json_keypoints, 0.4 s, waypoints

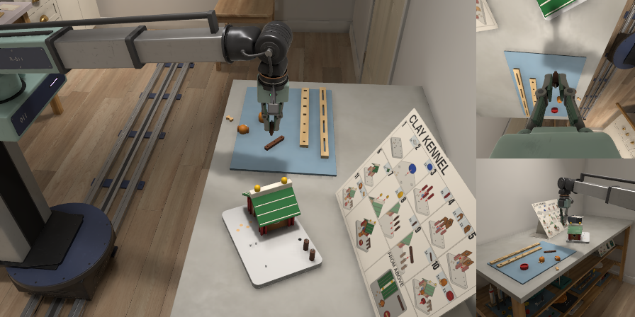R 893 -150 187, -1 8 -100, -99 -11 0, 11. Camera 936 -1012 826, -12 74 -66, 99 12 -4
{"arm": {"points": [893.9, -159.2, 306.3, 907.9, -148.4, 186.6, 877.1, -151.8, 186.7]}}

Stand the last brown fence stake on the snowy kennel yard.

{"arm": {"points": [950.4, -312.3, 310.5, 963.3, -302.2, 190.8, 936.2, -305.4, 190.7]}}
